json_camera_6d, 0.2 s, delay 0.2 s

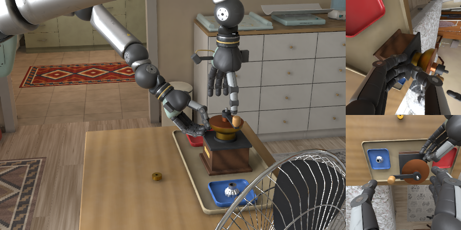R 143 -44 1260, 1 93 38, -20 -37 91, 120, tips 0 -70 145, 23 68 147, 0 68 147, -23 68 147. L 92 41 1387, 73 68 -9, 54 -64 -54, 0, tips 0 16 144, 23 -1 145, 0 2 140, -23 -1 145. Base. Camera 663, -1 -93 -38
{"right": {"position": [0.143, -0.044, 1.260], "rotation": [-0.979, 0.083, -0.187, -0.204, -0.369, 0.907], "gripper": 0.120, "thumb": [0.000, -0.070, 0.145], "index": [0.023, 0.068, 0.147], "middle": [0.000, 0.068, 0.147], "ring": [-0.023, 0.068, 0.147]}, "left": {"position": [0.092, 0.041, 1.387], "rotation": [0.428, -0.347, 0.834, 0.539, -0.643, -0.544], "gripper": 0.000, "thumb": [0.000, 0.016, 0.144], "index": [0.023, -0.001, 0.145], "middle": [0.000, 0.002, 0.140], "ring": [-0.023, -0.001, 0.145]}, "base": [0.000, 0.000, 0.000]}

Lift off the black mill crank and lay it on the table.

{"right": {"position": [0.167, -0.046, 1.265], "rotation": [-0.999, 0.028, -0.034, -0.042, -0.376, 0.926], "gripper": 0.120, "thumb": [0.000, -0.070, 0.145], "index": [0.023, 0.067, 0.147], "middle": [0.000, 0.067, 0.147], "ring": [-0.023, 0.068, 0.147]}, "left": {"position": [0.092, 0.049, 1.390], "rotation": [0.430, -0.347, 0.834, 0.542, -0.639, -0.546], "gripper": 0.006, "thumb": [0.000, 0.013, 0.143], "index": [0.023, -0.003, 0.146], "middle": [0.000, -0.011, 0.146], "ring": [-0.023, -0.003, 0.146]}, "base": [0.000, 0.000, 0.000]}
